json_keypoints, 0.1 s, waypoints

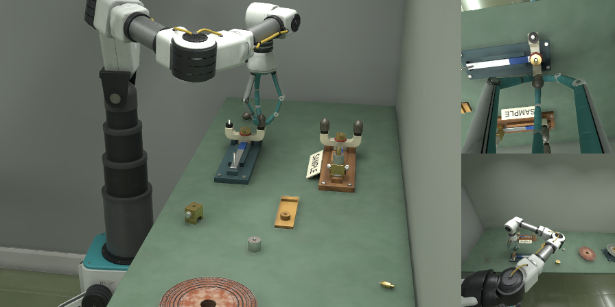R 438 -158 95, 0 1 -100, 68 73 1, 22, tips 0 -18 199, 14 10 199, -15 8 199. Base. Camera 481 -2004 795, -6 91 -40, 100 7 -1
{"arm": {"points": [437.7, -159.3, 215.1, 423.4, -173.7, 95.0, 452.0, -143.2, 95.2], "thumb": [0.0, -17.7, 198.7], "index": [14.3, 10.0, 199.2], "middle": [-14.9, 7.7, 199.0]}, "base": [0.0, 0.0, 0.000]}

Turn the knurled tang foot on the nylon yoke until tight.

{"arm": {"points": [437.6, -160.0, 215.3, 428.8, -168.5, 95.3, 446.4, -149.9, 95.4], "thumb": [0.0, -10.9, 196.5], "index": [4.9, 3.2, 195.5], "middle": [-5.6, 2.9, 195.3]}, "base": [0.0, 0.3, 0.000]}
